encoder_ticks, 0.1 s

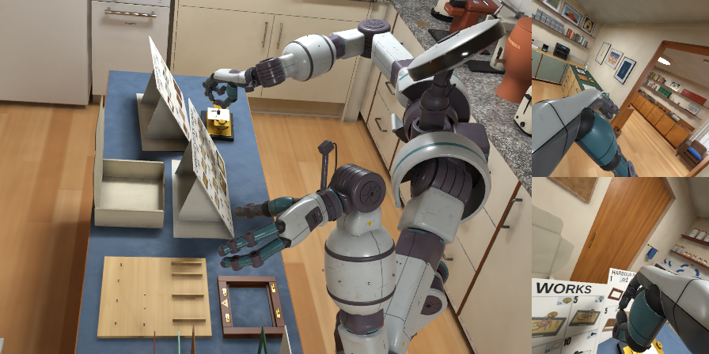R joints 95 75 -93 122 28 -68 88, 676 -414 263, 31 -7 -95, 86 -41 31, 0, tips 24 43 133, 27 71 135, 8 54 84. L joints 29 52 42 135 25 -104 91, 470 636 610, 90 3 -44, -2 -99 -11, 119, tips 21 14 152, 30 -130 154, 6 -130 154. Torso joints 551. Base. Camera 417 1549 1396, 1 -81 -58, -98 -12 15
3127,2906,985,3433,2372,1272,3053,0,24,43,133,27,71,135,8,54,84,2379,2640,2525,3584,2332,861,3079,119,21,14,152,30,-130,154,6,-130,154,551,0,0,2048

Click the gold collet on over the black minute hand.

3115,2930,988,3385,2402,1300,3031,0,24,46,132,28,68,134,8,54,85,2380,2641,2524,3584,2333,861,3079,119,21,13,152,30,-130,154,6,-130,154,550,0,0,2048
